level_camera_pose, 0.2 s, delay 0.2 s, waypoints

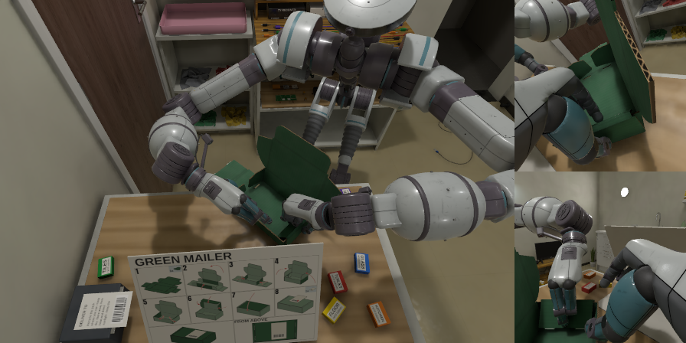R 8 675 386, 68 73 0, 44 -41 -80, 39, tips 21 17 153, 21 99 155, 9 54 92. L 122 763 393, 0 100 2, 81 1 -58, 14, tips 21 -34 152, 23 -83 154, 8 -54 88. Base. Camera 818, 1 79 61, 100 -1 0
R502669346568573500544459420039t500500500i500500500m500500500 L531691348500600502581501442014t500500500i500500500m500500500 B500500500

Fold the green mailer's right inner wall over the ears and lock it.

R496668353575567496530461413039i500501500m500500501 L530691350500600502584501446001t502492499i501507499m500500498
